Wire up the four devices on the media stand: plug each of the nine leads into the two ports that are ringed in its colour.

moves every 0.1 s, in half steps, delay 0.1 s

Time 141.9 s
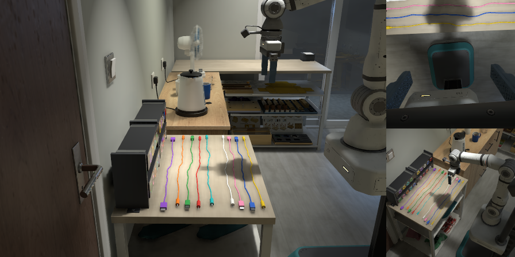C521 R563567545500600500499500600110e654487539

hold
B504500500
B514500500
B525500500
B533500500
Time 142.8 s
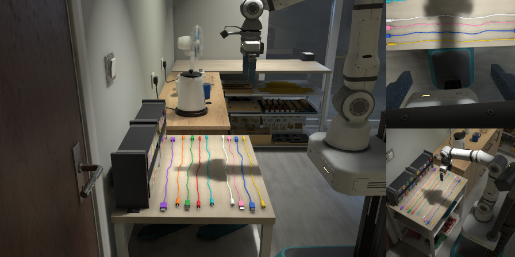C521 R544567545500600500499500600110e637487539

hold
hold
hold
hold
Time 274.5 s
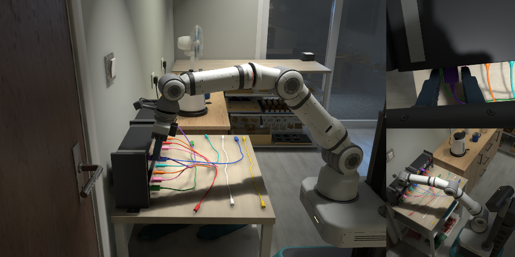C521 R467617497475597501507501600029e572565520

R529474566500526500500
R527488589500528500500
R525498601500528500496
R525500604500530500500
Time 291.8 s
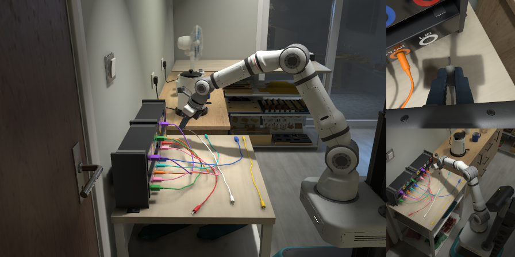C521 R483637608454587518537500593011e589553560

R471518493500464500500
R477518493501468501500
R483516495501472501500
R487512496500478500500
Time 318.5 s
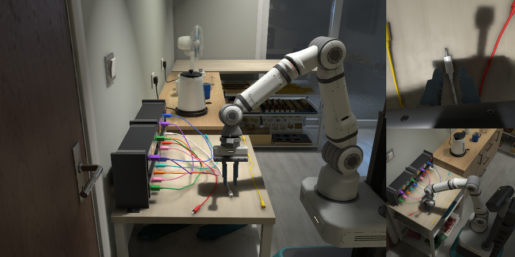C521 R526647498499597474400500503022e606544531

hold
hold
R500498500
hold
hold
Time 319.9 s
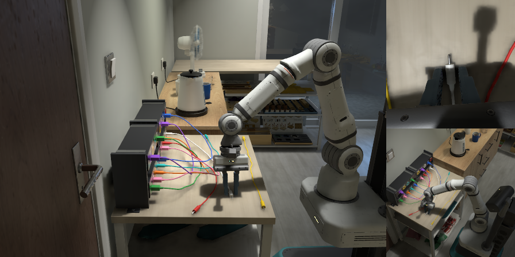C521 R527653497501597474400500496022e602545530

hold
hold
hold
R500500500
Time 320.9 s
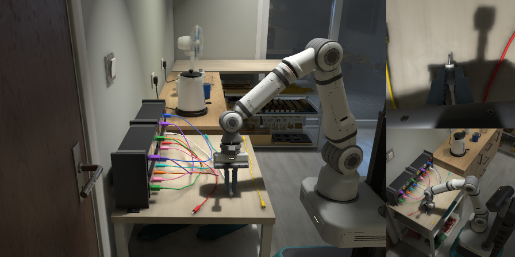C521 R527650497499597474400500502011e604545530

R477416541500536500500
R471416550500538500500
R465426560500538500500
R461436567500538500500
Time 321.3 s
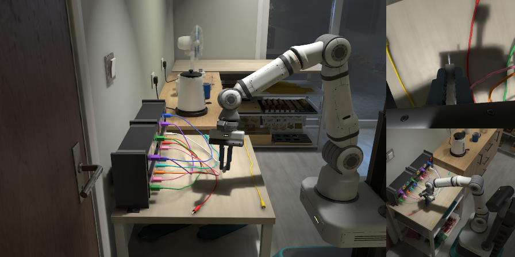C521 R521632506492596475404500529011e611542534

R457450577500538500500
R453460585501538499500
R449470589501538499500
R449476592501538501500
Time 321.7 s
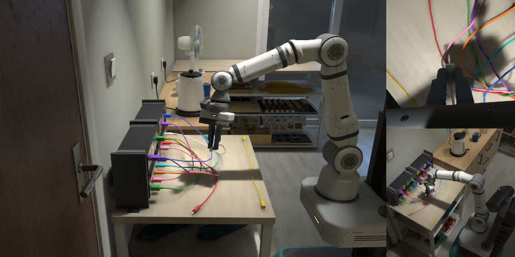C521 R512622524486597478416501554011e611542537

R451480593501536501500
R451482593501536501500
R448486593501538501500
R448486596500538500500
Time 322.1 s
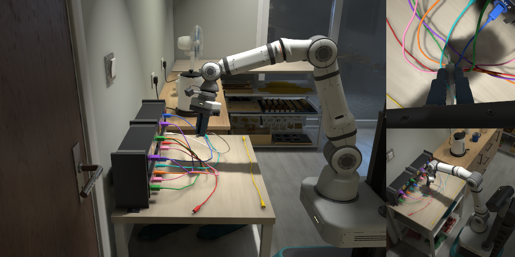C521 R502617544480597483434500575011e605544542

R448490596500538500500
R448492596501538501500
R450492595501538501500
R450492595500538500500
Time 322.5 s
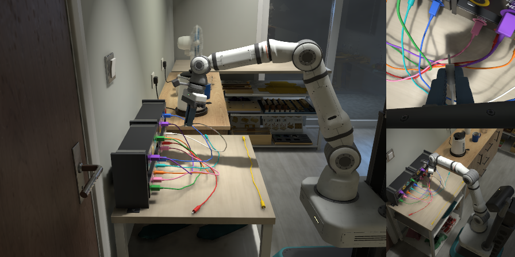C521 R491615565476597489458500591011e596548548

R451496590500538500500
R452500580501536501500
R458508559501536501500
R464518534501534501500
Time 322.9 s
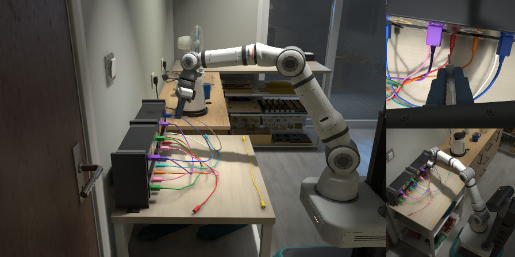C521 R481615583474597496485500599011e585554555

R471520517501526501500
R479518508500520500500
R488510505500512500500
R496504502
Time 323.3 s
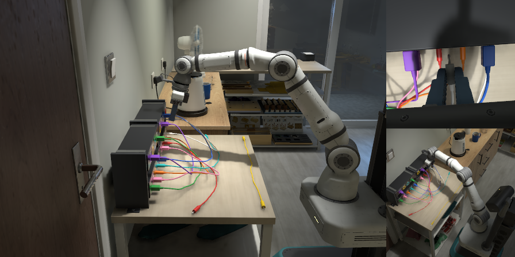C521 R475619587474597501504500600011e579559557

hold
hold
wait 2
R497500500501502499500
R493500499
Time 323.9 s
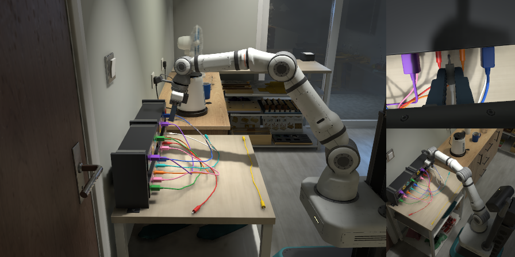C521 R475619587474597501504500600011e578559557

R490500499
R490500499499500499500
R490500499
R489500501
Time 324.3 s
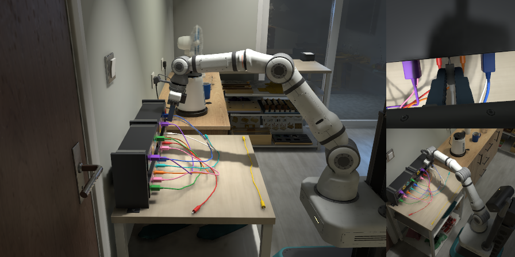C521 R473619587475597501505500600011e576561557

R486502501
R486504501
R486504501
R486504501
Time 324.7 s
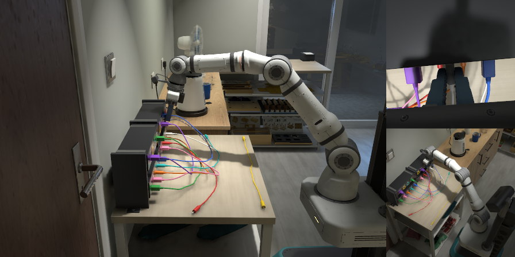C521 R471619587476597501505500600011e574563558

R482504500
R480504501
R479504500
R482504500
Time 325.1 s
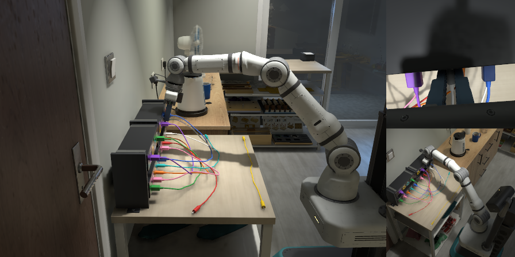C521 R470619587477597501505500600011e572564558

R480504501
hold
R484504499
R489504501
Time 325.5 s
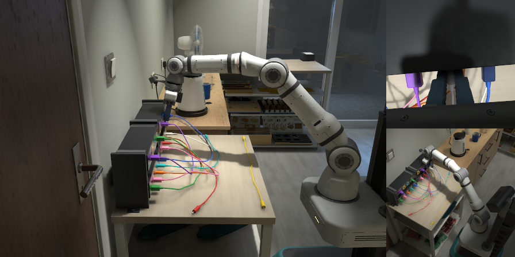C521 R470619587478597501505500600011e571565558

R493504499
R497504500
hold
hold
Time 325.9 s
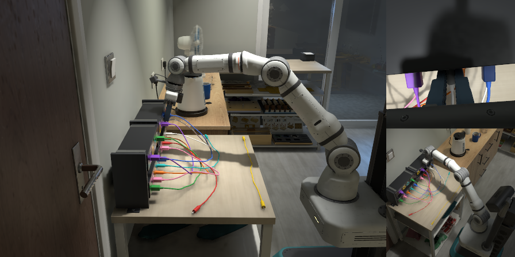C521 R470619587475597501505500600011e573564558

R500500500
hold
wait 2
R500500500500500500511
hold
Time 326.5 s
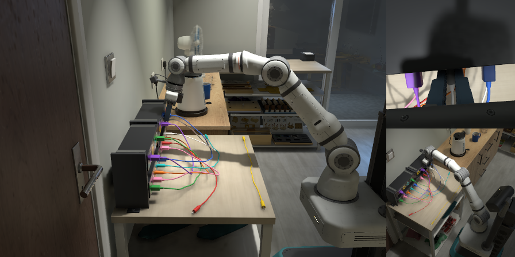C521 R470619587475597501505500600011e573564558

hold
R500500500
R500498500
R506488500500504500500
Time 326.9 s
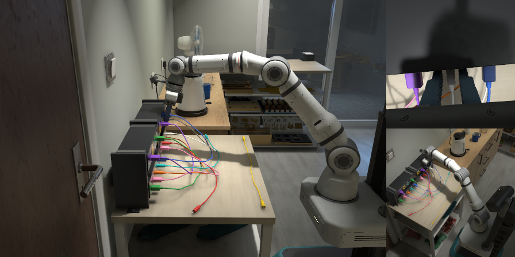C521 R470619587475597501505500600022e573564558

R514476502500510500500
R530468514500518500500
R545470527500526500500
R553480540500532500500
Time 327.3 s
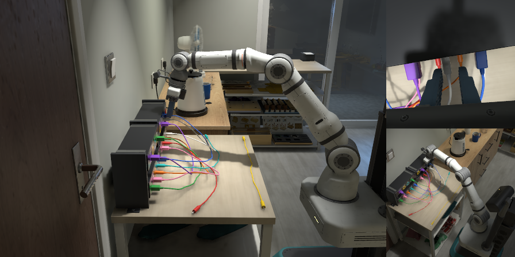C521 R474614589476597504515500599022e576561557

R555494547500536500500
R554502554500536500500
R555502552501536501500
R554508551501536501500
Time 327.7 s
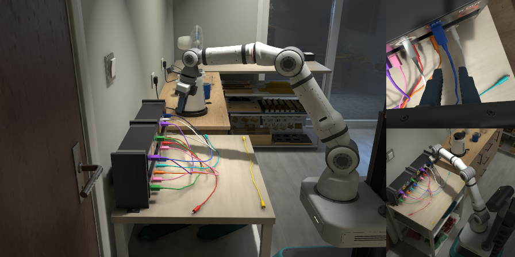C521 R486613599477597510540500592022e585555558

R553514548501536499500
R550522546501536499500
R548528543500536500500
R545538540500536500500
